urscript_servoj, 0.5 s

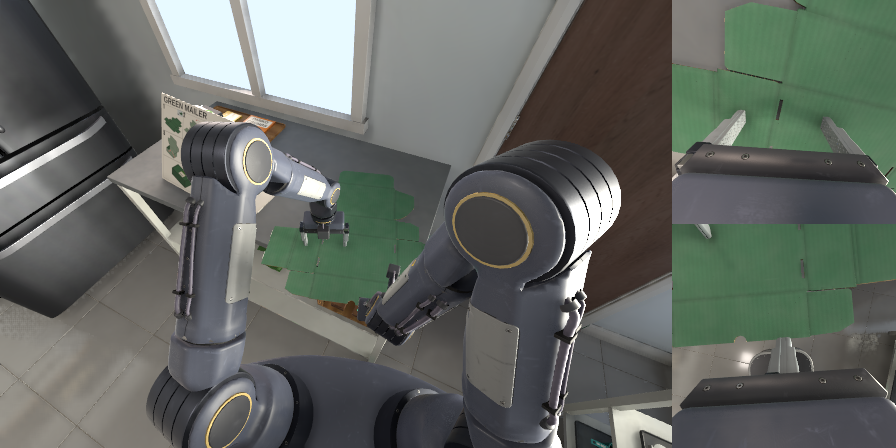R joints -51 43 -13 142 -116 26 154, 315 -63 33, 43 -1 -90, -1 -100 1, 0. L joints -18 53 -12 91 -16 41 31, 509 110 15, 1 0 -100, 12 -99 0, 110. Torso joints 579. Base. Head 8 52. Camera 47 10 706, 61 9 -79, 14 -99 0
servoj([-0.8890, 0.7577, -0.2227, 2.4818, -2.0179, 0.4473, 2.6950]) # right
rq_move(255) # right
servoj([-0.3212, 0.9178, -0.2017, 1.5943, -0.2860, 0.7155, 0.5350]) # left
rq_move(1) # left
set_torso([0.579])
set_base([0.000, 0.000, 0.0000])
set_head([0.1411, 0.9060])

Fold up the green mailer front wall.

servoj([-0.8502, 0.8456, -0.1111, 2.5281, -2.1505, 0.6138, 2.9125]) # right
servoj([-0.3136, 0.9295, -0.2023, 1.6037, -0.2826, 0.7039, 0.5380]) # left
rq_move(0) # left
set_base([0.000, 0.000, 0.0003])
set_head([0.1395, 0.9045])
